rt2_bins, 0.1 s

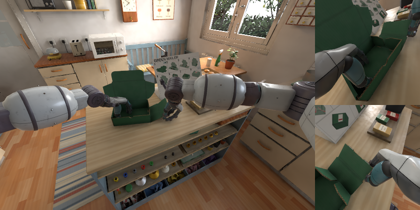R 710 -256 34, 19 45 -87, 17 -89 -43, 0, tips 19 49 152, 31 64 154, 5 64 154. L 811 -24 25, -5 -14 -99, -76 65 -5, 61, tips 21 -19 153, 30 -98 155, 6 -103 155. Base. Head -19 38. Camera 207 -28 550, 75 -26 -61, -33 -95 0

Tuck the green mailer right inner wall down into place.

0 137 126 128 128 128 128 255 128 129 127 128 127 128 129 127 128 128 128 128 128 128 128 89 128 129 128 128 128 128 128 129 128 128 128 128 128 128
